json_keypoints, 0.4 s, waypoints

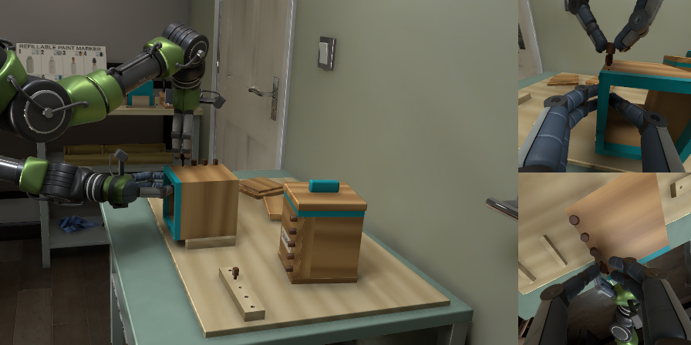R 611 94 989, -6 -11 -99, -38 -91 12, 13, tips 0 -16 145, 12 14 146, -12 15 147. L 590 96 912, 100 8 0, 8 -100 -1, 5, tips 0 11 143, 12 -11 145, -12 -11 145. Base. Camera 312 -1055 1296, 37 89 -28, 93 -37 6
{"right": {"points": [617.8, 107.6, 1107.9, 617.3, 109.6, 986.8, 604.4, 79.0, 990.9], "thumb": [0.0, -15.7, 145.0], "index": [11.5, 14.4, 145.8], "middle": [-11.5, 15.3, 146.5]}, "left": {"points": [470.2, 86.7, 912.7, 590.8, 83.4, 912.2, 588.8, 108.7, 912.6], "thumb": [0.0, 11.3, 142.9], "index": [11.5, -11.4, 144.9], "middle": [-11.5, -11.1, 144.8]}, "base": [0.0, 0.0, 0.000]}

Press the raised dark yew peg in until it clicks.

{"right": {"points": [615.8, 107.0, 1126.7, 617.9, 111.4, 1005.1, 602.4, 74.7, 1010.1], "thumb": [0.0, -19.3, 144.9], "index": [11.5, 17.8, 146.8], "middle": [-11.5, 17.8, 146.5]}, "left": {"points": [470.2, 85.9, 913.0, 590.6, 85.3, 912.5, 589.0, 105.3, 912.8], "thumb": [0.0, -6.5, 135.0], "index": [11.5, 7.3, 135.9], "middle": [-11.5, 5.8, 136.5]}, "base": [0.1, -0.3, 0.000]}
